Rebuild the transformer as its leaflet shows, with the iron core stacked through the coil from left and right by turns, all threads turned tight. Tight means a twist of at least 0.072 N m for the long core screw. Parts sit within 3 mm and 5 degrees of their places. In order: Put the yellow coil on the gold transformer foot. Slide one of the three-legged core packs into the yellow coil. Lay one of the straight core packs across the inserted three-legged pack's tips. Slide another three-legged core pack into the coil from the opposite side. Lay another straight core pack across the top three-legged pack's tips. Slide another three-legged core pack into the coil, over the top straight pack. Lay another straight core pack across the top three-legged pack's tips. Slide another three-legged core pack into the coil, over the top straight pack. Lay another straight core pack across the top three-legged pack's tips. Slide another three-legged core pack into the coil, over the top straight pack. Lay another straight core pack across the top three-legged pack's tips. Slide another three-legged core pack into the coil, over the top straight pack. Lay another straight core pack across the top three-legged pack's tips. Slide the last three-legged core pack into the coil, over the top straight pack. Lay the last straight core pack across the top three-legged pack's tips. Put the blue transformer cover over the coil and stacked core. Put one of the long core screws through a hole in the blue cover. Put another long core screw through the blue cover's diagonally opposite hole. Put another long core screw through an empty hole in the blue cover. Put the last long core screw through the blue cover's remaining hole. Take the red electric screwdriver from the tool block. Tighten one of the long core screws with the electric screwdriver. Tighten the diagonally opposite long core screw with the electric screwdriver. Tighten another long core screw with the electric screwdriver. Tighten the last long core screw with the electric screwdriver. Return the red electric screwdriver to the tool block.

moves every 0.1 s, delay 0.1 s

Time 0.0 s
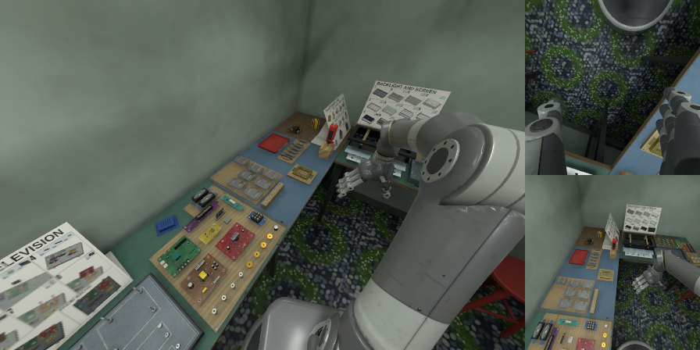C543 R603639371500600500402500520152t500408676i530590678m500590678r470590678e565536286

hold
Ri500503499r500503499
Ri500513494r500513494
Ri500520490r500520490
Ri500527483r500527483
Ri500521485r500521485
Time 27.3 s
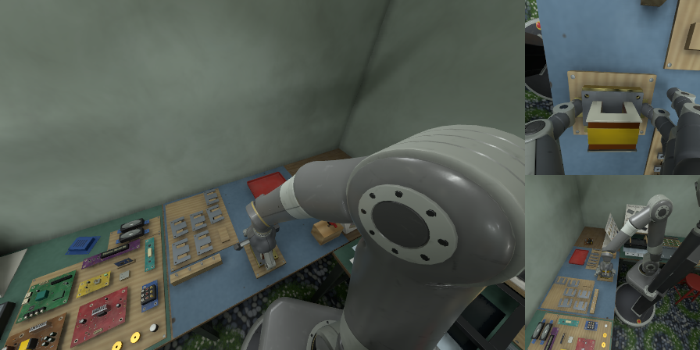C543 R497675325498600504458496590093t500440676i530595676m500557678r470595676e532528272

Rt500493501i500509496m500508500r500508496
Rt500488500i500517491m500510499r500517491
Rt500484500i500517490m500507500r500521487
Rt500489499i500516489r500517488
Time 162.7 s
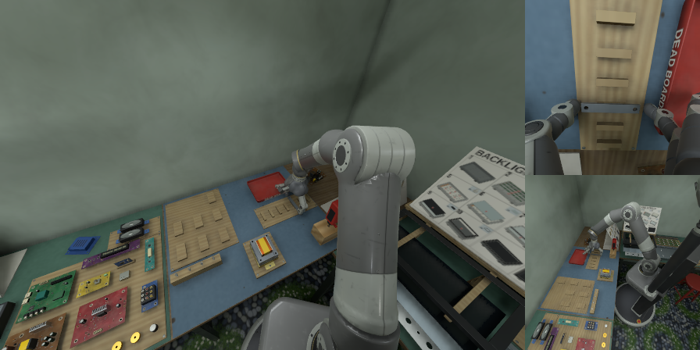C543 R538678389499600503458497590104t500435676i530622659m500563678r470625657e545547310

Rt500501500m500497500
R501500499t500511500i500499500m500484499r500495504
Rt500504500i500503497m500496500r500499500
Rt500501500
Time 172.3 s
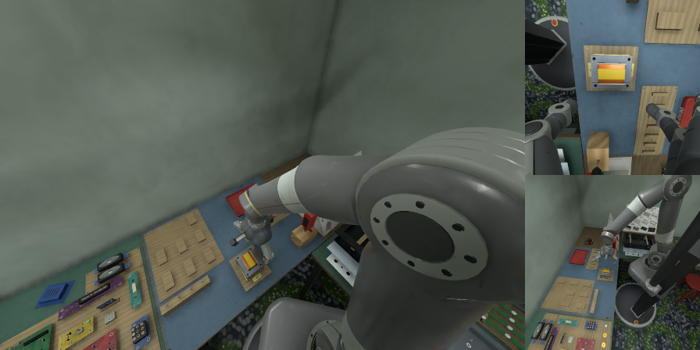C543 R491668327498600502443497582113t500431676i530625657m500567678r470623659e533528270

R489500496500496500500 B498500479
R488500496500496500500 B497500478
R488500496500496500500 B497500478
R487499494500496500500 B497500478
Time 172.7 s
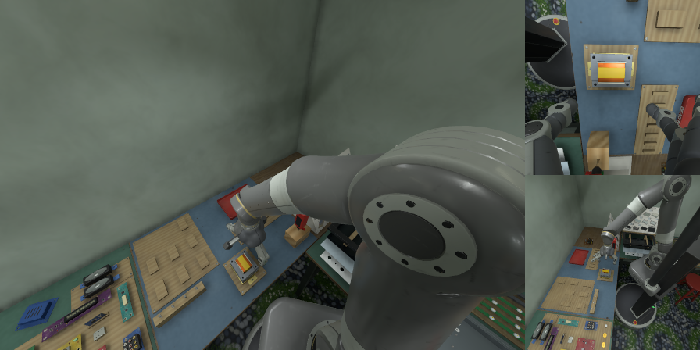C543 R486668325499600502438497579113t500431676i530625657m500567678r470623659e532528271

R487500495500496501500 B497500477
R487500495500496501500 B497500477
R487499494500495500500 B497500477
R487500494500495500500 B496500476
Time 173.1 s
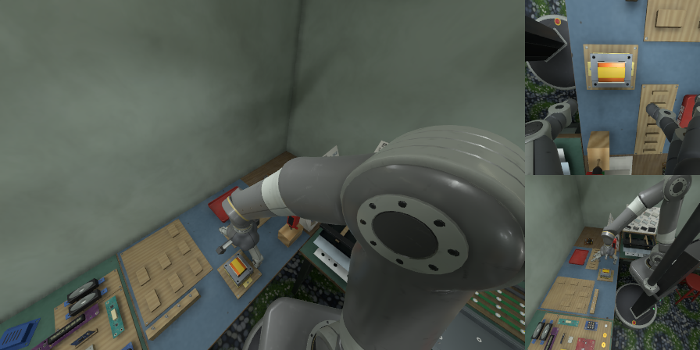C543 R480667323498600502433497574113t500431676i530625657m500567678r470623659e530528271

R487500494500495500500 B496500475
R487500493500495500500 B497500476
R487500492500496500500 B497500476
R486500492499496500500 B497500476
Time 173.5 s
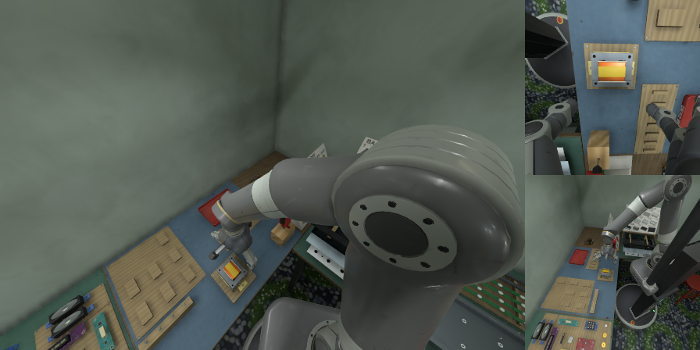C543 R474668320498600502428497569113t500431676i530625657m500567678r470623659e528529272

R486500492500495500500 B497500475
R487500493500495501500 B496500475
R488500491500495501500 B496500476
R487500490500495500500 B497500476
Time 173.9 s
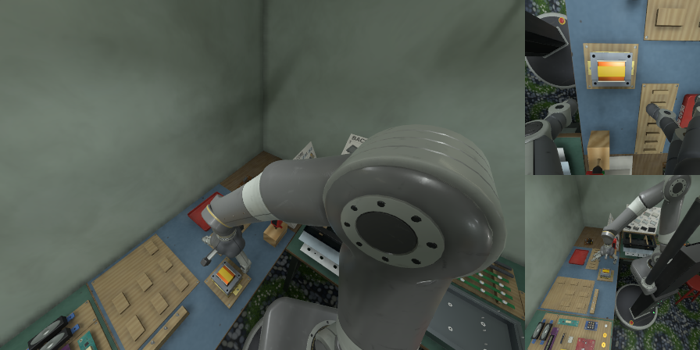C543 R468667316497600502423497564113t500431676i530625657m500567678r470623659e527529273

R487500491500495500500 B497500476
R488500492500495500500 B497500476
R488499490500495500500 B497500476
R488499490500496500500 B496500477
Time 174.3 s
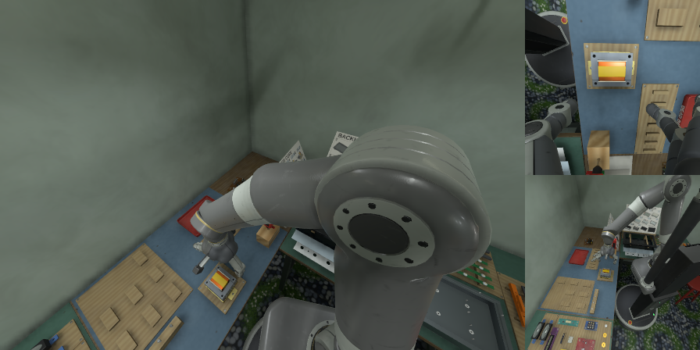C543 R463667313498600502419497558113t500431676i530625657m500567678r470623659e525530274

R488500491500496500500 B496500477
R489500490500495500500 B497500477
R490500490499495500500 B497500478
R490500490499496501500 B497500479
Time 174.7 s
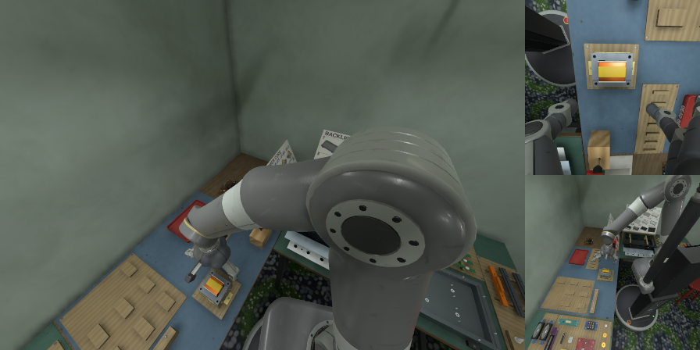C543 R457667308498600501414498551113t500431676i530625657m500567678r470623659e523530274

R489500490500496501500 B497500479
R490500490500495500500 B497500479
R491500491500496500500 B497500480
R491500490500496500500 B498500481
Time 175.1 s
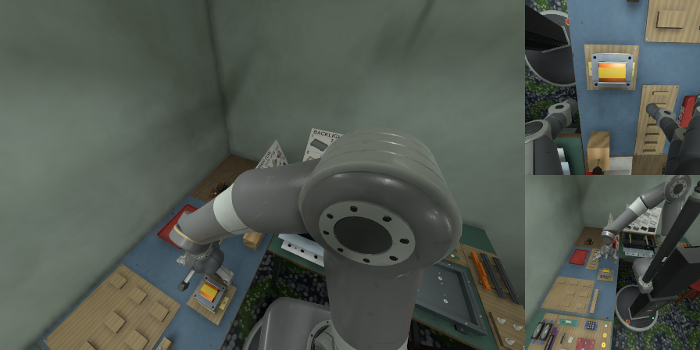C543 R453668303497600501411497546113t500431676i530625657m500567678r470623659e521531274

R491500490500496500500 B498500481
R492500491500496500500 B497500482
R493500490500496500500 B497500483
R493499490500497500500 B498500484
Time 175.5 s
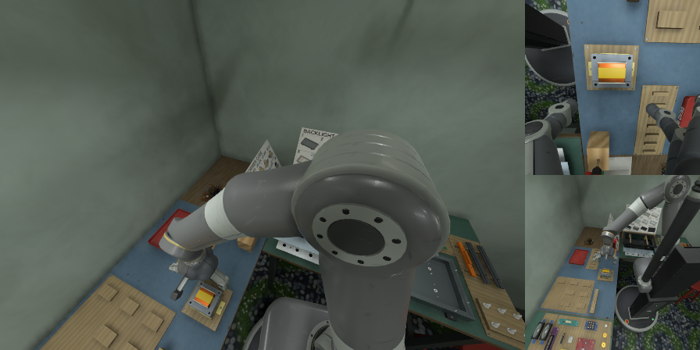C543 R449668299498600501408497540113t500431676i530625657m500567678r470623659e519531275

R493500492500497500500 B498500484
R493500492500497500500 B498500485
R494500492500497500500 B498500486
R494500492500497501500 B498500487
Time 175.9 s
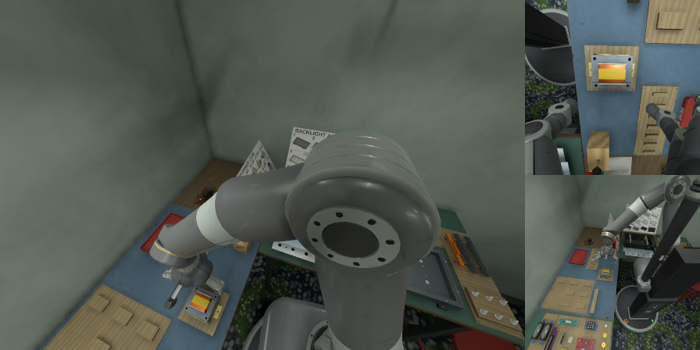C543 R446667296498600501407498536113t500431676i530625657m500567678r470623659e518532275

R494500493500497501500 B498500488
R495499492500497500500 B499500489
R496499493500497500500 B499500490
R496500494500498500500 B499500491
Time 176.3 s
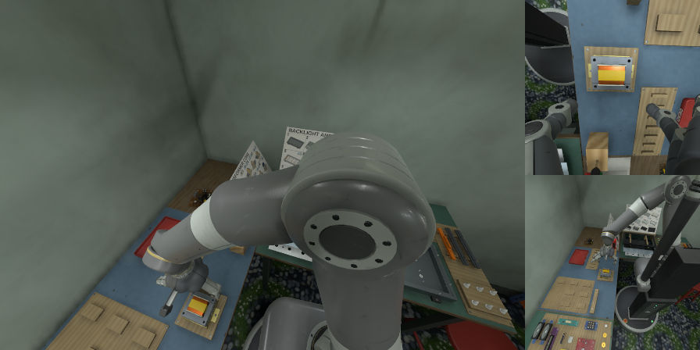C543 R444667292497600501405497532113t500431676i530625657m500567678r470623659e517532274

R497500495500498500500 B499500492
R497500495 B499500493
R497500495500499500500 B499500494
R498500496500498500500 B499500495
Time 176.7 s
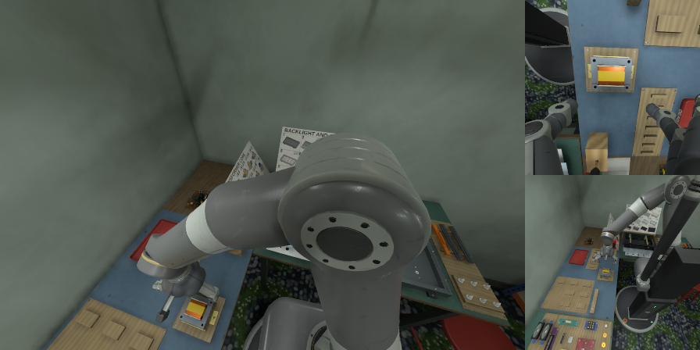C543 R442667290497600501404497529113t500431676i530625657m500567678r470623659e516532274

R498500496 B499500496
R498500497 B500500497
R499500497500499500500
R499500498
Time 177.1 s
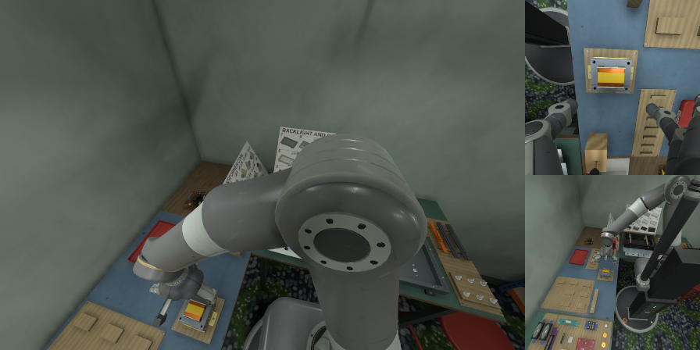C543 R441667288497600501404497527113t500431676i530625657m500567678r470623659e515532274

B499500500
R500500499
R501500501 B498500500
R501500502 B497500500
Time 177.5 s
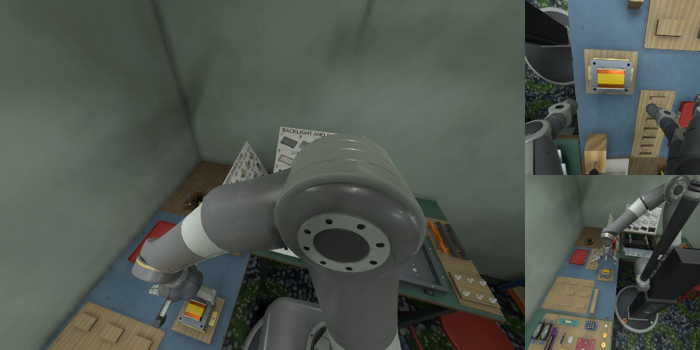C543 R441667288497600501404497527113t500431676i530625657m500567678r470623659e515532274

R501500503 B497500500
R501500504 B496500500
R501500505 B495500500
R501500505 B495500500
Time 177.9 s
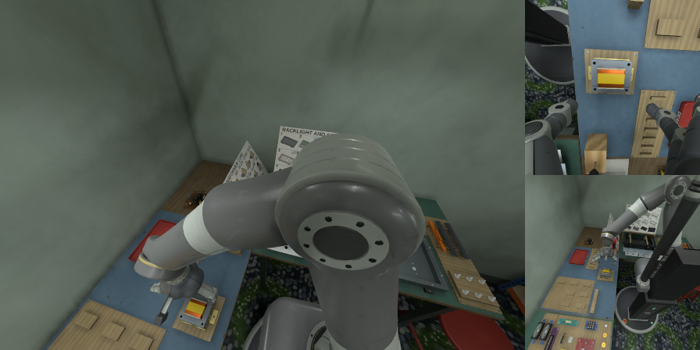C543 R441668290497600501404497527113t500431676i530625657m500567678r470623659e515532275

R501499506 B494500500
R502500507 B493500500
R502500506 B492500500
R501500508 B492500500
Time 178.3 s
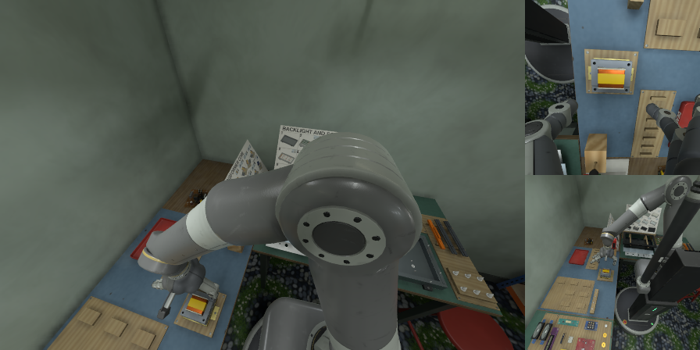C543 R442668293497600501404497527113t500431676i530625657m500567678r470623659e516533276

R501499509 B491500500
R502500509 B491500500
R503500509 B490500500
R503500510 B489500500
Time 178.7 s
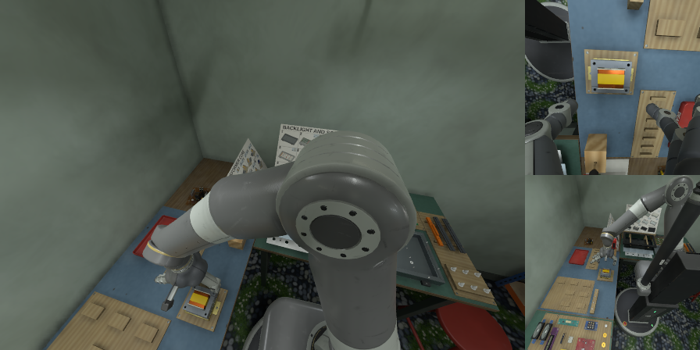C543 R443668297497600501404497527113t500431676i530625657m500567678r470623659e516533277

R502500511 B489500500
R502499511 B489500500
R503500512 B488500500
R503500512 B487500500
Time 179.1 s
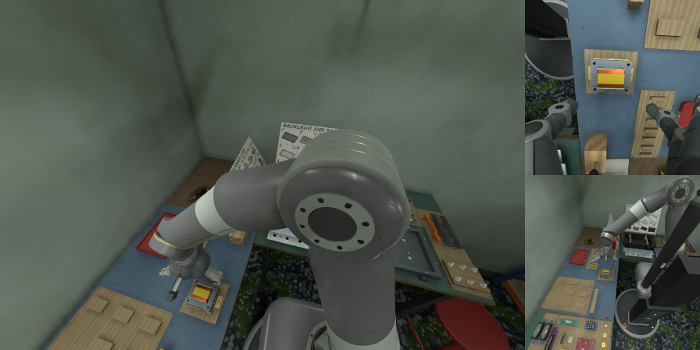C543 R444668302497600501404497527113t500431676i530625657m500567678r470623659e517533279

R502500513 B486500500
R503500513 B486500500
R503500513 B486500500
R503500514 B486500500
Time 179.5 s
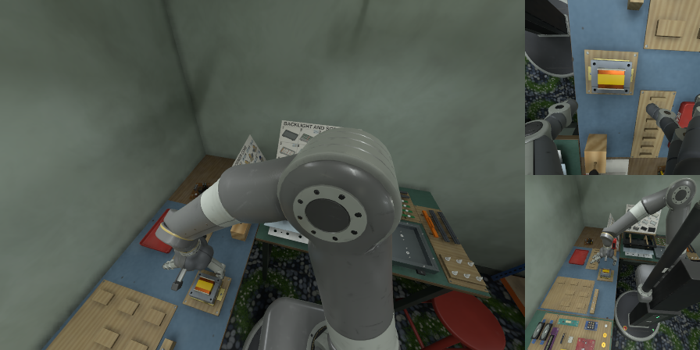C543 R445668308497600501404497527113t500431676i530625657m500567678r470623659e517534281

R503500515 B485500500
R503499515 B484500500
R503499515 B484500499
R503500515 B484500499
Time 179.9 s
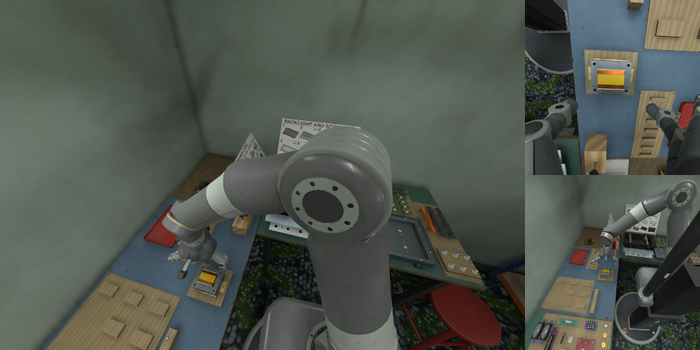C543 R446667315497600501404497527113t500431676i530625657m500567678r470623659e518535284

R504500516 B484500500
R504500516 B484500500
R503500515 B484500500
R503500516 B483500500
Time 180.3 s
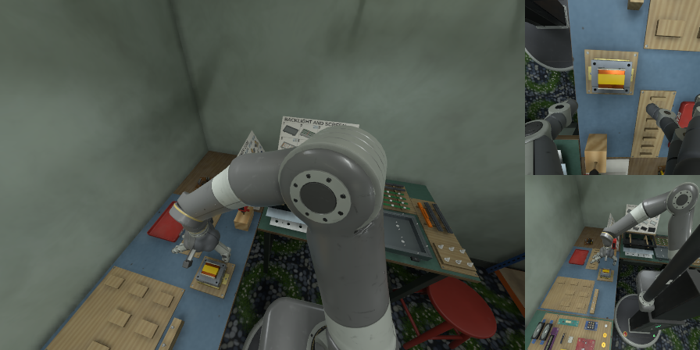C543 R448668321497600501404497527113t500431676i530625657m500567678r470623659e518536286

R503500516 B483500500
R504500516500500500500 B483500500
R504500517 B483500500
R503500517 B483500500
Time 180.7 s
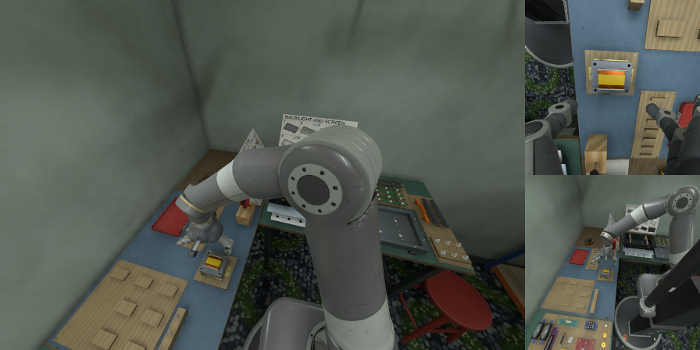C543 R449668329497600500404497527113t500431676i530625657m500567678r470623659e518537290

R503499516 B483500500
R504500516 B483500500
R504500516 B483500500
R503500516 B483500500
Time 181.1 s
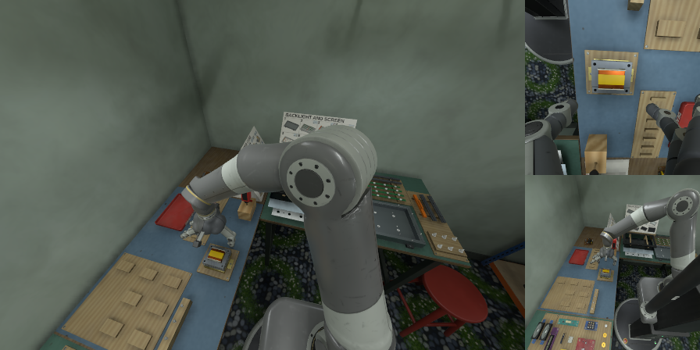C543 R451668336497600500404497527113t500431676i530625657m500567678r470623659e519539293

R503499516 B483500500
R504500516 B484500500
R504500516 B484500500
R503500516 B484500500
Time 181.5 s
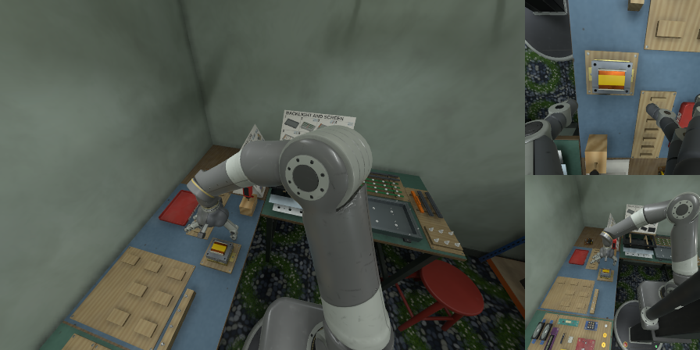C543 R452667343497600500404497527113t500431676i530625657m500567678r470623659e519540296

R503500514 B484500500
R503500514 B485500500
R503500514 B485500500
R503500515 B485500500
